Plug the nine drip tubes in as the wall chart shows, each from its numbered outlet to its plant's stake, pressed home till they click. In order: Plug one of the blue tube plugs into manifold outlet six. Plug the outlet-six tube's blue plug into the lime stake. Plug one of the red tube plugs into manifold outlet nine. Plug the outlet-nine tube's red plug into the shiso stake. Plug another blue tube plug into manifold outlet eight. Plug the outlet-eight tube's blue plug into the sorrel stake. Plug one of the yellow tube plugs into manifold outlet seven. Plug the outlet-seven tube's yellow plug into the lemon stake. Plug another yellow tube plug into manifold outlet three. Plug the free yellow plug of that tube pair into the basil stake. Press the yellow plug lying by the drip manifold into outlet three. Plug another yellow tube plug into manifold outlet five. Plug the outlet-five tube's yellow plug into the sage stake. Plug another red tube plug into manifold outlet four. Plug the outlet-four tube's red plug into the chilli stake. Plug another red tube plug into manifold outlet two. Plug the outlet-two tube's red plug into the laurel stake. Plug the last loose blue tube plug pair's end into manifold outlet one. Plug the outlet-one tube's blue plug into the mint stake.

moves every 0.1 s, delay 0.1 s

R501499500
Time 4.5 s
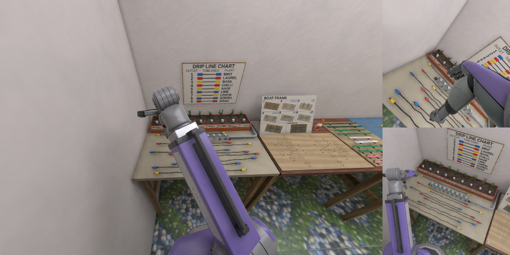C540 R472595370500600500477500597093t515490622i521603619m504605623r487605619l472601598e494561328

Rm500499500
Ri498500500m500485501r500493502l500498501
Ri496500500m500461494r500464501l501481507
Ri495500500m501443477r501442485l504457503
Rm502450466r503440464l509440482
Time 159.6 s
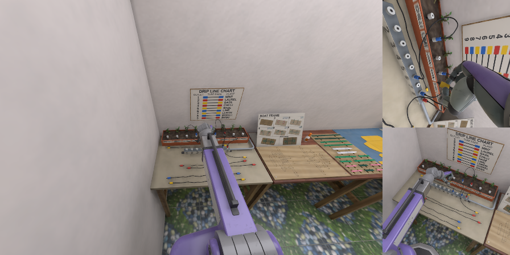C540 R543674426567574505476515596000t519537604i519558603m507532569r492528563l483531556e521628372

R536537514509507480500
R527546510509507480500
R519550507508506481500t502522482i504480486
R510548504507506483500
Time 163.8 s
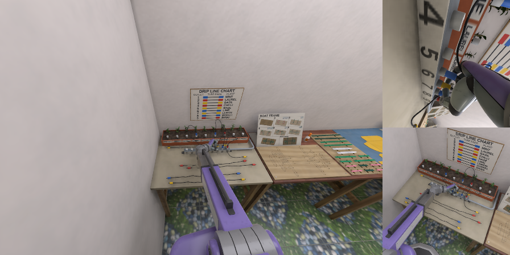C540 R558710432591541504495501600000t516535604i519561604m507532570r493528563l482531556e518676379

Rt500489500i498511501m500500507r499500506l500500508
R501499499t501493501i499507501m500502511r499502511l501499508
Rt502498500i500502500r499502509l500501506
Rt501501500i500499500m499503508l500501503
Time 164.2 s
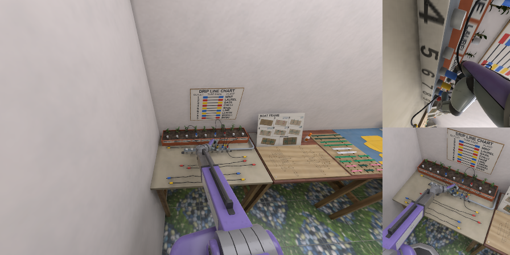C540 R558710432591541504495501600012t516525604i517570605m507533579r492529572l482530563e519676379

Rm499502506r500501504l500502506
Rm500501503r500501503
Rm500501502
Rl500501502
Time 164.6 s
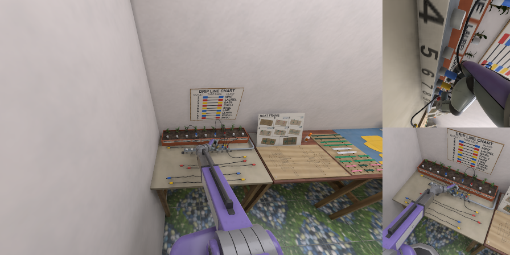C540 R558710432591541504495501600012t517526604i517570605m506535586r492531577l482532569e519676379

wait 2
R495490499500500501500l500500501
R489477499t500498500i500502500
R487460498498500503500t500495501i500505500
R489449497497501504500t499492502i499508500
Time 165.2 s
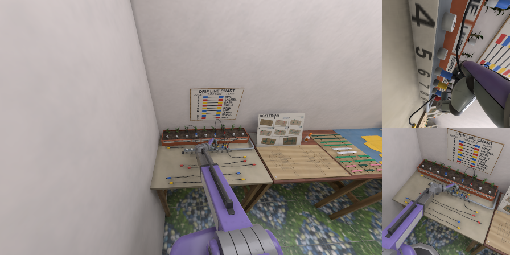C540 R556706432591542504495501600012t517526604i517570605m506536586r492531578l482532570e517672379

R495441495497501505500t498489503i498510503
R503439493497501505500t498489507i498509508
R513439490497501505500t499489512i499511512
R521442487497501505500t500490513i500511513
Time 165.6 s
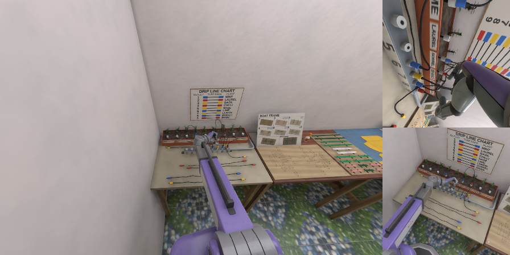C540 R554686430588547501496505600029t515514608i516581609m506536586r492531578l482532570e516651378

R532450481497501505500t500491509i500510508
R540460476497500505500t502493504
R548473471497501505500
R552485469497501505500
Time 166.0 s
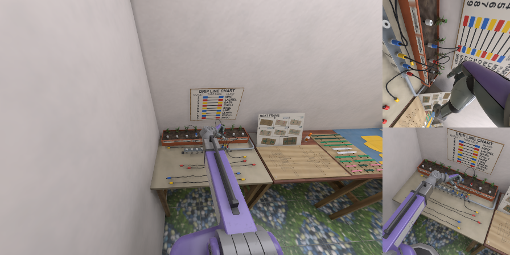C540 R564666423584554499496509600048t516502621i515594621m506536586r492531578l482532570e527632372

R553500469496501505500t500499500
R551513470496501505500t498499500
R546528473496501505500
R539539477497501505500
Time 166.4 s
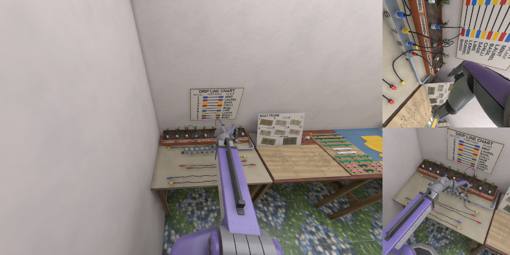C540 R584665412580559495496513599050t516500622i515594621m506536586r492531578l482532570e544628362

R530548482497501506500
R522553487497501506500
R515557491497501505500
R511557494497500505500
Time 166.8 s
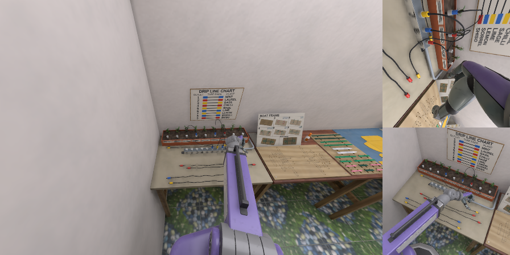C540 R596683404576565492496517598050t515500622i515594621m506536586r492531578l482532570e556639357

R508551496497500505500
R506542498498500504500
R504532499
R503523499
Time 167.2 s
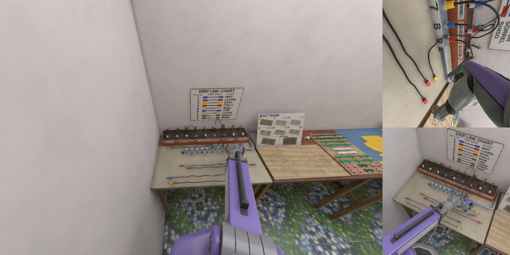C540 R600703402572569489496520598050t515500622i515594621m506536586r492531578l482532570e561653358

R502513499500500501500
hold
hold
hold
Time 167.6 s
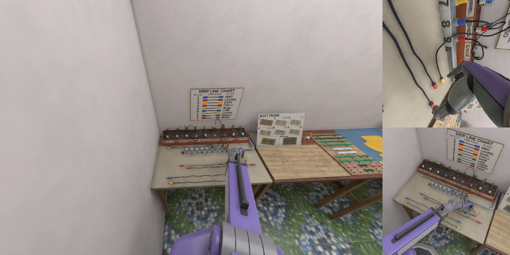C540 R601710402571569489495520598050t515500622i515594621m506536586r492531578l482532570e562658358

R506504502
R512510504500501500500
R514514505
R511514503
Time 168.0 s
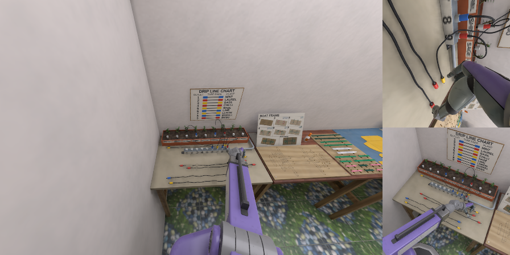C540 R603712403571569488496521598050t515500622i515594621m506536586r492531578l482532570e564660360

R507512502
R504510501
R506506500
R509502500
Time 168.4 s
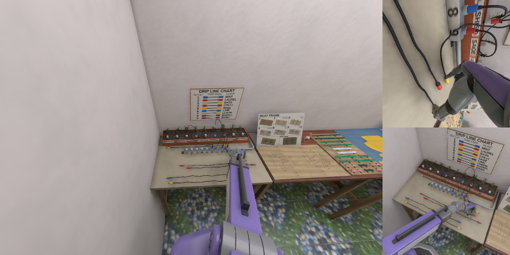C540 R606717404571569488496521598050t515500622i515594621m506536586r492531578l482532570e567664361

R511500500499500500500
R512499500
R512499500
R512499500
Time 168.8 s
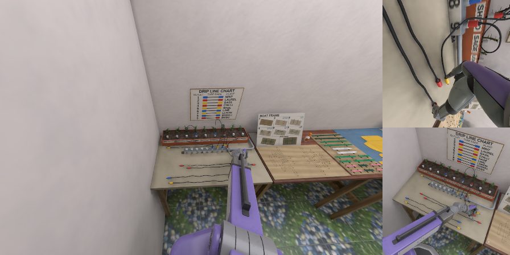C540 R610717404571569487496521598050t515500622i515594621m506536586r492531578l482532570e570665362

R512500500
R512500500
R512499500
R511498500
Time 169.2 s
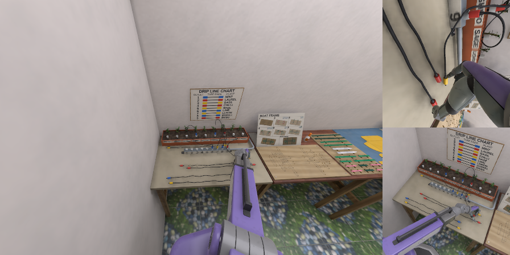C540 R615717404571569487496522598050t515500622i515594621m506536586r492531578l482532570e574665362

R507492500
R503487501501500500500t500502500i500498500
R501490506503500500500t500504501i500496501
R502499511505500500500t500516500i500485502m500499497r500499497l501500498
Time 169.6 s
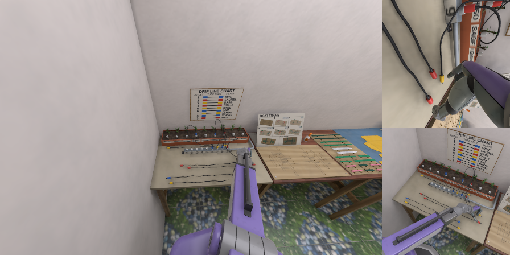C540 R617714405571569488496521598049t515501622i515593621m506536586r492531578l482532570e576663362

R502505516506500500500t500502500i500496497m500500501r499500500l500500501
R502506516507500500500t500500498i500496490m500501501l500500501
R501506516507500500500t500500491i501497485r500500501
R501505514506500500500t500507486i501492486
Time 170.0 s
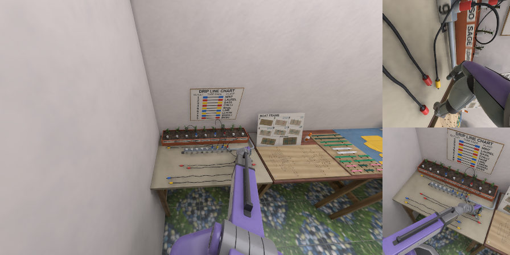C540 R618716411571570493497513599039t515507621i515585617m506536587r491531578l481532570e577665365

R501504512505500500500t501510487i502490492
R501502509504500500500t501509491i501490496
R501501505t501509495i501491499
Rt501509497
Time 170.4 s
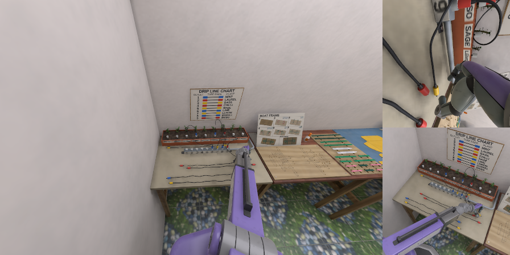C540 R619717416571571498497507600019t517520606i517571605m506537587r491531579l482532571e578668368

Rt500504499i501496498m500499499r500500499l501500500
Rt500510497i502488495m500498496r500499497l501500497
Rt500500499i500499500m500500501r500500499l500501500
Rt500502500m500501501
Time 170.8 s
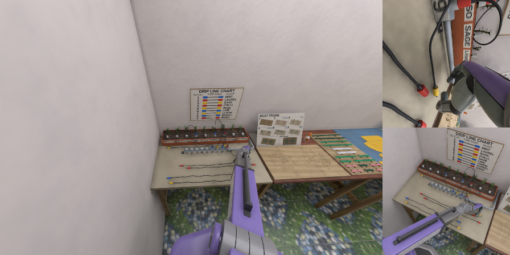C540 R619717416571571498497506600006t517528603i519563603m506535585r491531577l482532569e578668368

Rm500501502
hold
Rl501500501
hold
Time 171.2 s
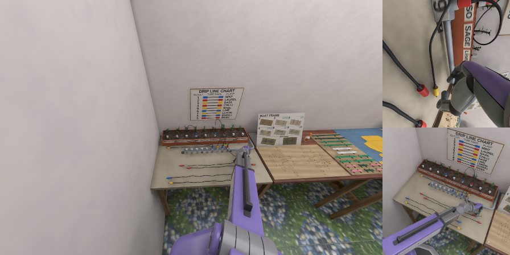C540 R619717416571571498497506600009t517528604i518567605m506536587r491531578l482533570e578668368

hold
hold
R501504495502506500500
R503508491503512500500
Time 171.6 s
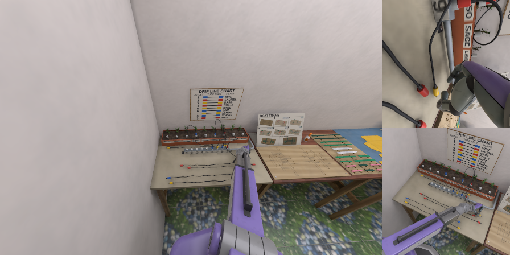C540 R619717416571571498497506600009t517528604i518567605m506536587r491531578l482532570e578668368

R504512490504516500500
R505512493504516499500
R504512496503512499500
R503511497502507499500
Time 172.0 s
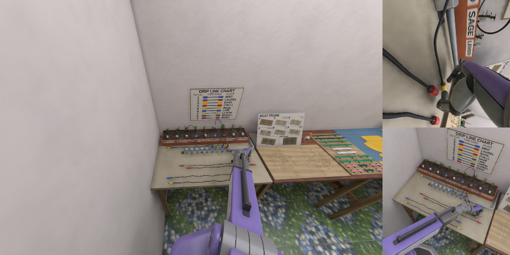C540 R620722412569571487517501599009t517528604i518567605m506536587r491531578l482532570e575673369

R502507498
R501503499
Rt501503500i501497500
Rt501505500i501496500
hold
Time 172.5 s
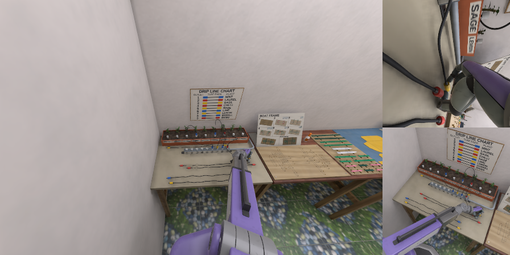C540 R621724412569571486521499598009t517528604i518567604m506536587r491531578l482532570e575676370

hold
Ri500496500
hold
Rt500502500
hold
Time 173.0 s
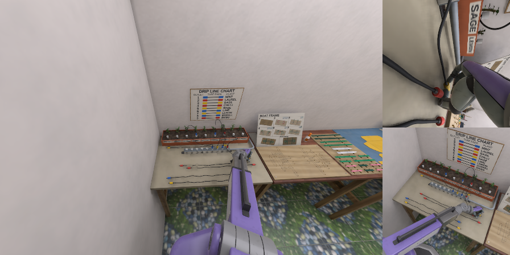C540 R621724412569571486521499598004t517533604i518566605m506536587r491531578l482532570e575676370

Rt500502500i500496500
hold
Rt501502500
Ri501495499
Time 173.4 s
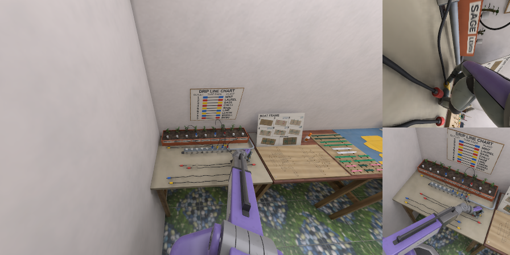C540 R621724412569571486521499598002t517535604i518566605m506536587r491531578l482532570e575676370

Rt500502500
Ri500499500
hold
Rt500501500
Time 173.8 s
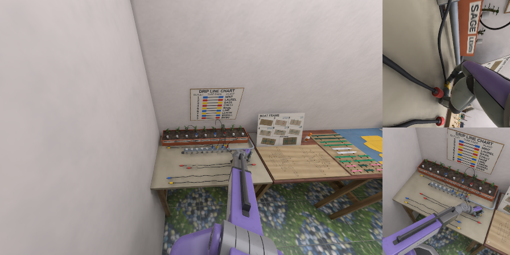C540 R621724412569571486521499598000t517537604i518565605m506536587r491531578l482532570e575676370

hold
Rt500501500i500500501
hold
hold
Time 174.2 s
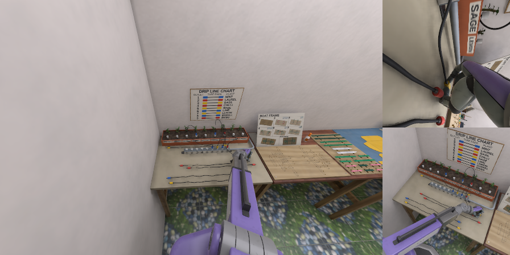C540 R621724412569571486521499598000t517538604i518566605m506536587r491531578l482532570e575676370

Rt500501500
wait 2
Rt501498500
Rt502505495i502491496m500499498r500500498l501500499
Rt502514490i503483490m500498496r500499496l501499496
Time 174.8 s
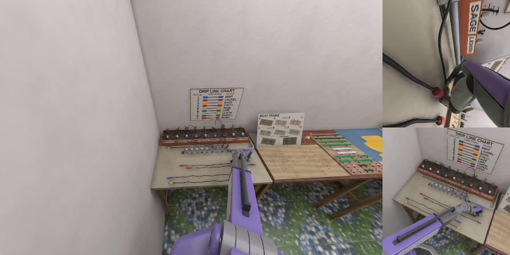C540 R621724412569571486521499598000t517538604i518566605m506536587r491531578l482532570e575676370

Rt503519486i505478485m500498496
Rt502518488i504481488m500498496r500499496l502499496
Rt503519487i504481489m500498496r500499496l502500496
Rm500499496r500499496l501500496
